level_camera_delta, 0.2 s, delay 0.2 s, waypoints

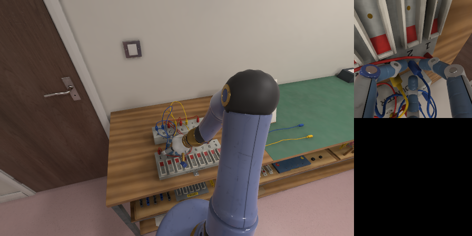R -42 655 455, -57 78 25, -73 -62 27, 24, tips 0 -19 146, 18 9 146, -18 11 146. Base. Head -15 44. Camera 1508, 0 69 72, 100 0 0

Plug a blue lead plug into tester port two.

R508486498501500499506t500496501i502504501m500500500 B500500500
